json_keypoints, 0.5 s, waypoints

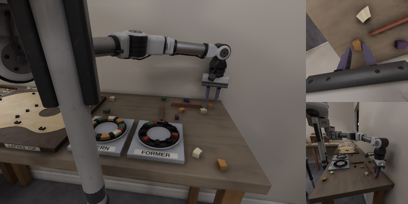R 489 -639 902, -1 -1 -100, 45 89 -2, 29. Base. Camera -157 -253 1220, 89 -14 -44, -14 -99 2
{"arm": {"points": [490.8, -638.2, 1022.2, 478.3, -661.4, 902.6, 500.5, -617.5, 901.8]}, "base": [0.0, 0.0, 0.000]}

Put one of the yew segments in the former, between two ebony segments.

{"arm": {"points": [490.4, -638.2, 1009.6, 478.0, -661.5, 890.0, 500.4, -617.7, 889.2]}, "base": [-0.4, -0.3, 0.000]}
